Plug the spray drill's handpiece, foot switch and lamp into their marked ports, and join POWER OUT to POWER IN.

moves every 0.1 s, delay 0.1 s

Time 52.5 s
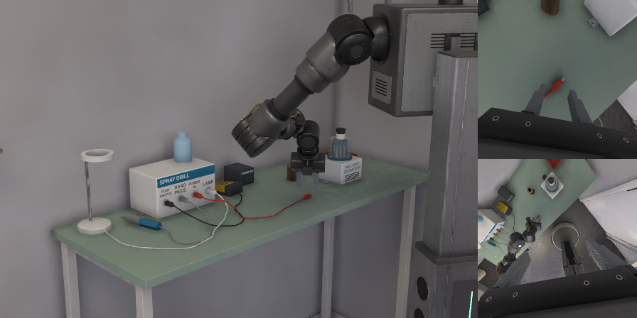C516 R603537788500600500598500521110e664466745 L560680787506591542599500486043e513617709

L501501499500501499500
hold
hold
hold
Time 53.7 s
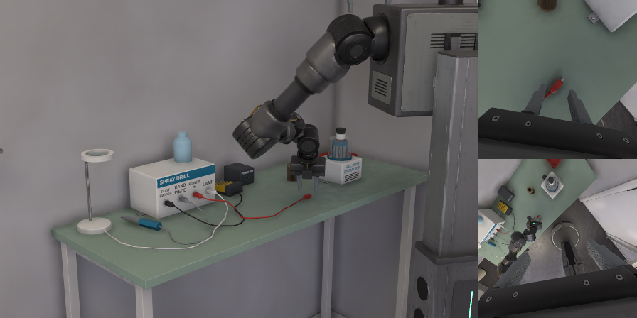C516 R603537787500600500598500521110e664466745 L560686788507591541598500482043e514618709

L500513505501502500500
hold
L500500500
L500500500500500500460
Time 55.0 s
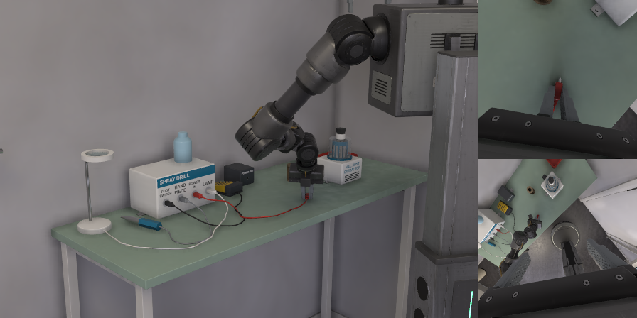C516 R603537787500600500598500521110e664466745 L560689790508591542598500480013e515618709

L490472509500491500500e495491511
L480470518500484500500
L467479527500477500500
L460491533500472500500
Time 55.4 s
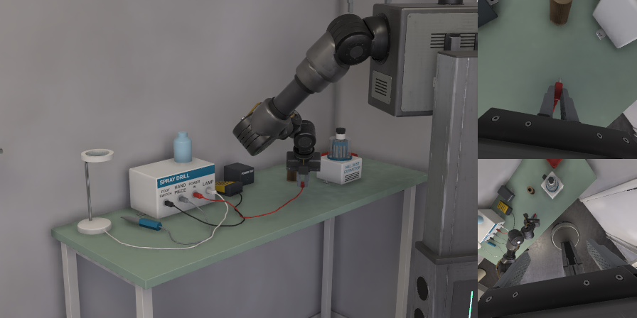C516 R603537787500600500598500521110e664466745 L554679794502590543600500495013e513616712

L455498536500470501500
L456500536500470501500
L455500536500469501500
L456501535501470500500
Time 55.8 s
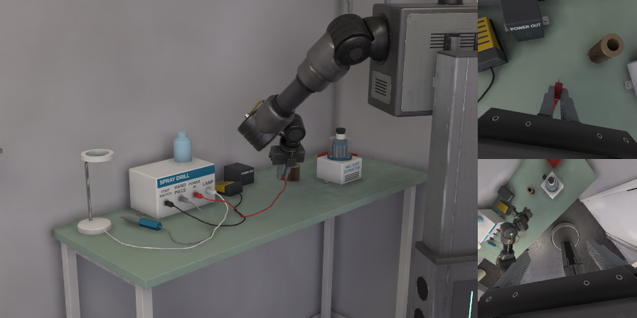C516 R603537787500600500598500521110e664466745 L534679810483591539592500540013e519614723

L461506530501474501500
L467512523500478501500
L476515515500485501500
L486513508501492500500
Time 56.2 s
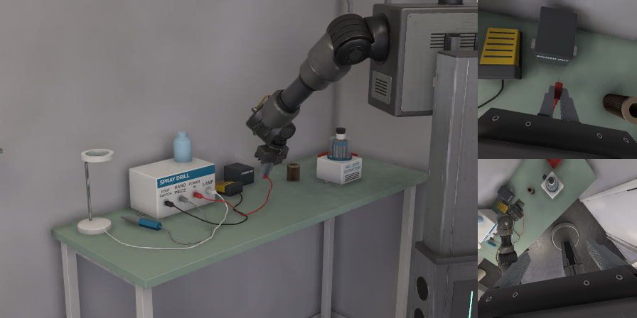C516 R603537788500600500598500521110e664466745 L521683820472591532575501566013e524612733

L493509503501496500500
L497505501
hold
L500501500500500501500
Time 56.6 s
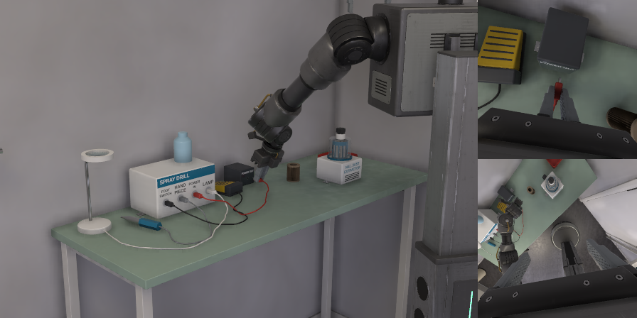C516 R603537787500600500598500521110e664466745 L519685821470590531573500569013e525611734

hold
hold
hold
hold
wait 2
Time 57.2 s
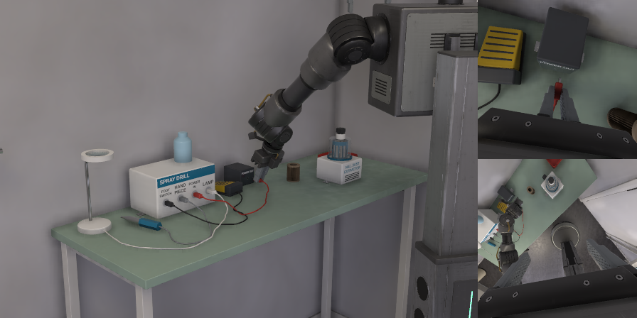C516 R603537788500600500598500521110e664466745 L519685821470590531573500569013e525612734

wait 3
L494500500500500499500
L489500500
L488500501
L492500503
L494500505
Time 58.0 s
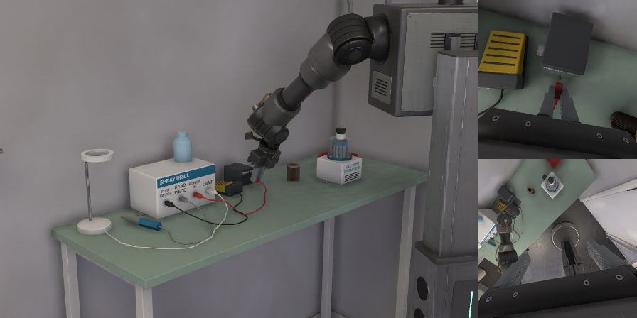C516 R603537787500600500598500521110e664466745 L515685821471590531573500569013e524610734

L495500506
L493500508
L491500510501500501500
L489499511502500502500
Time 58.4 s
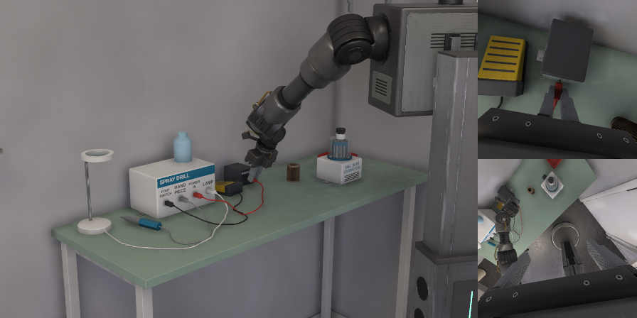C516 R603537787500600500598500521110e664466745 L513686823471591531573500569013e525609737

L489499511
L489499512
hold
L491500509
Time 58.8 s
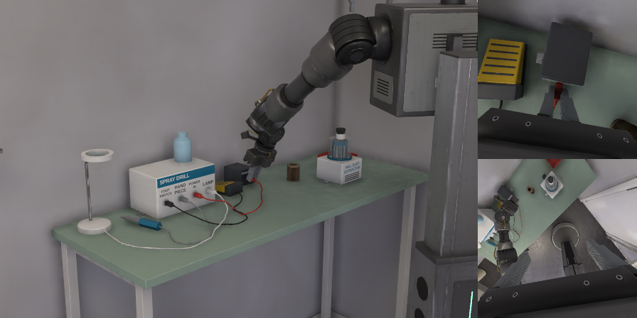C516 R604537786500600500598500521110e664466745 L513686823471591530573501568013e525608738

L495500506502499501500e496498498
L498500502502499500500e495499497
L501499499501500500500
hold
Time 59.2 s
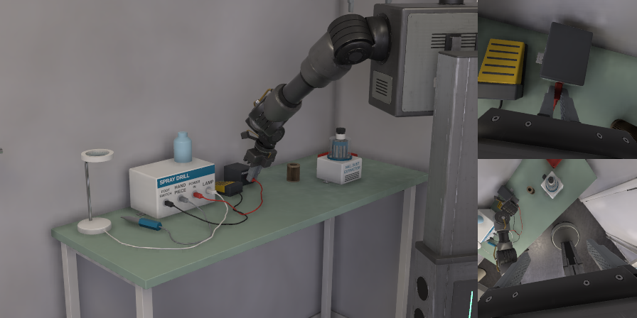C516 R603537787500600500598500521110e664466745 L513686823471591531573500569013e524608737

L501499499500500500500
hold
hold
hold
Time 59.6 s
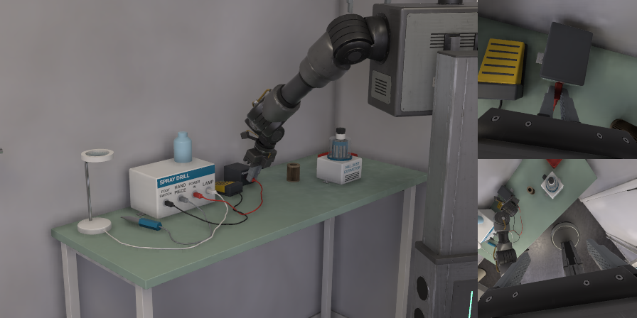C516 R603537788500600500598500521110e664466745 L513686823471591531573500569013e524608737

L500500500
hold
hold
hold
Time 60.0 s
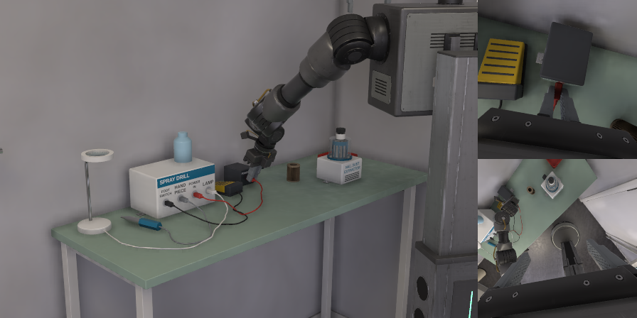C516 R603537787500600500598500521110e664466745 L513686823471590531573500569013e524608737

L500500499500500500512
hold
hold
hold
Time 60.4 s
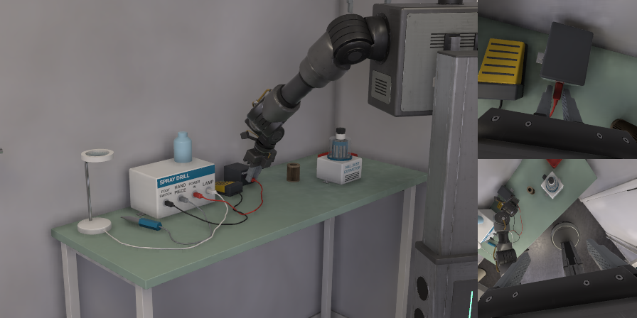C516 R603537788500600500598500521110e664466745 L513686823471590531573500569025e524608737

L502496500
L504489498
L507481493501500501510
L512472487502500502500
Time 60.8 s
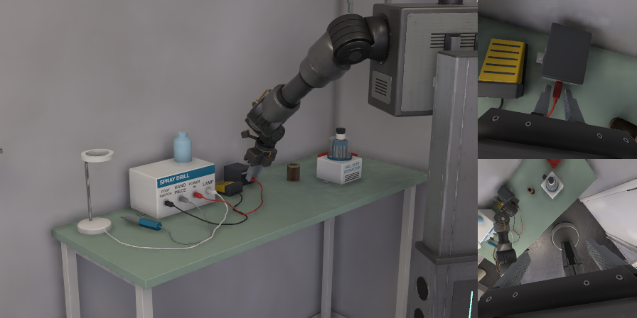C516 R603537788500600500598500521110e664466745 L514683823471590531573500569032e522609735

L516466481504500504517
L520465478507500506500
L520470478508500507511
L517477482506499506500
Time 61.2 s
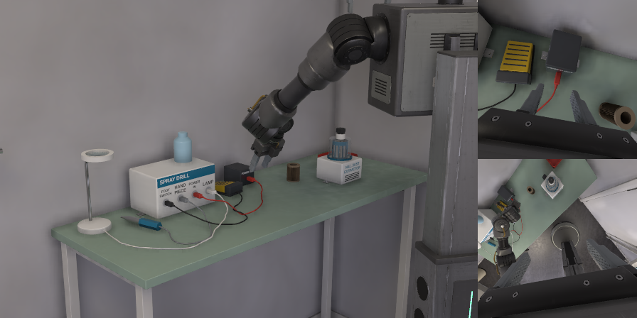C516 R603537787500600500598500521110e664466745 L521670815465586538573500568058e519614725

L511485488504499504500
L506493495
hold
hold
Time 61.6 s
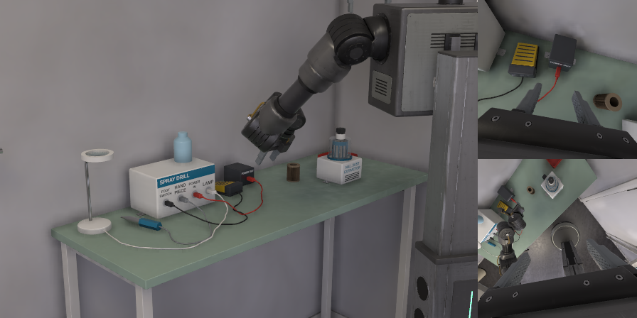C516 R603537787500600500598500521110e664466745 L525665811461582542572499569060e519616722

hold
hold
hold
hold
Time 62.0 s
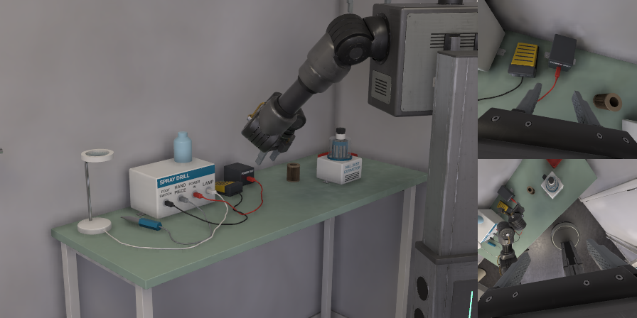C516 R603537787500600500598500521110e664466745 L524665811461582541572500569060e519616722

hold
hold
hold
hold
